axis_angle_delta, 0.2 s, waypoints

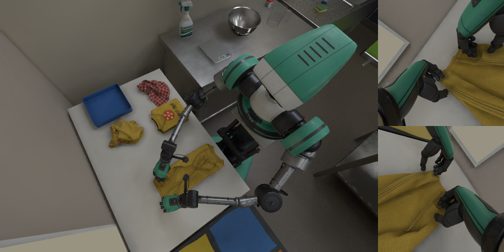R 585 -54 841, -1 1 -100, 85 53 0, 23, tips 15 28 124, 21 66 125, 4 65 125, -13 61 122, -27 63 110. L 629 80 846, -1 -2 -100, -89 45 0, 32, tips 15 -23 125, 21 -70 125, 4 -71 125, -12 -71 122, -28 -72 109. Base. Camera 629 161 1916, -28 -34 -90, -83 55 5

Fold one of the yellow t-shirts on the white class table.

right position: 0.1 0.0 1.2; rotation: 0.91 0.35 -0.23 1.9; gripper: 3.2; thumb: 0.0 -0.4 0.0; index: 0.0 0.4 0.0; middle: 0.0 0.5 0.0; ring: 0.0 0.9 0.0; little: 0.0 0.8 0.0
left position: -0.1 -0.2 1.0; rotation: -0.98 0.19 -0.01 1.6; gripper: 3.2; thumb: 0.0 0.0 -0.1; index: 0.0 0.1 0.0; middle: 0.1 0.0 0.1; little: 0.0 0.0 0.0
base: 0.0 0.0 0.0
